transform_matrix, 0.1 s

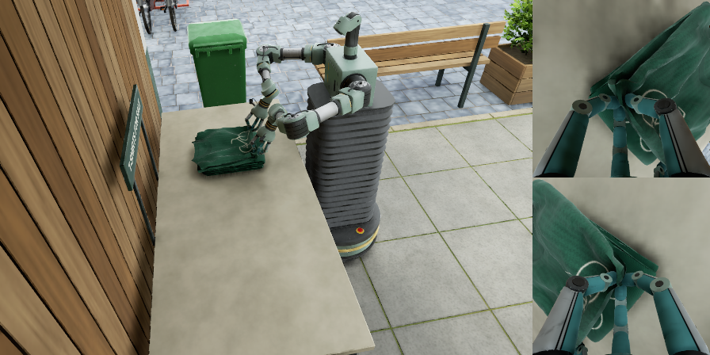R 514 -96 896, 47 0 -88, -88 0 -47, 5, tips 0 -13 145, 7 5 143, -9 4 144. L 513 119 897, 47 0 -88, 88 1 47, 2, tips 0 13 145, 7 -5 143, -3 -5 142. Base. Camera 682 1731 2117, -10 -75 -65, -99 16 -4
right matrix: 0.002 -0.882 0.471 0.514 -1.000 0.001 0.004 -0.096 -0.004 -0.471 -0.882 0.896; gripper: 0.005; thumb: 0.000 -0.013 0.145; index: 0.007 0.005 0.143; middle: -0.009 0.004 0.144
left matrix: -0.006 0.882 0.472 0.513 1.000 0.006 0.002 0.119 -0.001 0.472 -0.882 0.897; gripper: 0.002; thumb: 0.000 0.013 0.145; index: 0.007 -0.005 0.143; middle: -0.003 -0.005 0.142
base: 0.000 0.000 0.000

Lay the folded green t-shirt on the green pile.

right matrix: 0.001 -0.882 0.471 0.513 -1.000 0.000 0.004 -0.097 -0.004 -0.471 -0.882 0.895; gripper: 0.018; thumb: 0.000 0.009 0.131; index: -0.018 -0.011 0.122; middle: 0.018 -0.010 0.122
left matrix: -0.006 0.886 0.463 0.512 1.000 0.006 0.003 0.118 0.000 0.463 -0.886 0.896; gripper: 0.018; thumb: 0.000 -0.011 0.130; index: -0.017 0.010 0.122; middle: 0.018 0.011 0.122
